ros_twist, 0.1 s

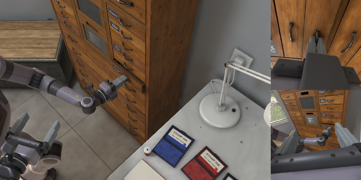R 331 8 1059, 27 95 -13, 96 -27 0, 94. L 544 380 756, 71 71 -6, -4 -4 -100, 7. Camera 639 -352 1782, -3 55 -84, 100 2 -3

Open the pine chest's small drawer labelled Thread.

right_twist: {linear: {x: 0.000, y: 0.000, z: 0.000}, angular: {x: 0.00, y: 0.00, z: 0.00}}
right_gripper: {position: 0.094}
left_twist: {linear: {x: -0.115, y: -0.127, z: -0.010}, angular: {x: 0.00, y: 0.00, z: 0.00}}
left_gripper: {position: 0.000}
